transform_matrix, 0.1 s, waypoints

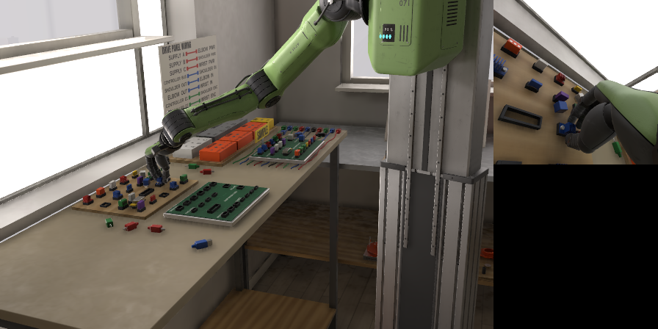R 342 -609 33, -22 -13 -97, -4 -99 14, 14, tips 15 32 124, 24 60 125, 6 63 125, -10 40 66. Base. Camera 1311 617 545, -70 -65 -30, -67 74 -4
matrix: 0.974 -0.044 -0.222 0.342 -0.075 -0.989 -0.130 -0.609 -0.214 0.143 -0.966 0.033; gripper: 0.014; thumb: 0.015 0.032 0.124; index: 0.024 0.060 0.125; middle: 0.006 0.063 0.125; ring: -0.010 0.040 0.066
base: 0.000 0.000 0.000

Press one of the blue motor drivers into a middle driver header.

matrix: 0.973 -0.045 -0.225 0.341 -0.077 -0.988 -0.134 -0.609 -0.217 0.148 -0.965 0.039; gripper: 0.006; thumb: 0.015 0.037 0.124; index: 0.024 0.059 0.126; middle: 0.006 0.057 0.125; ring: -0.010 0.040 0.065
base: 0.000 0.000 0.001
